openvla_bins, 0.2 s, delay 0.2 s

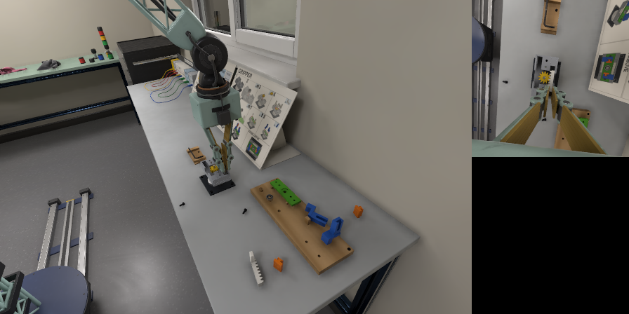R -40 21 766, 8 81 58, 89 -33 33, 7. Base. Camera 557, -8 -81 -58

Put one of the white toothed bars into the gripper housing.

128 128 128 128 128 128 31 128 128 128
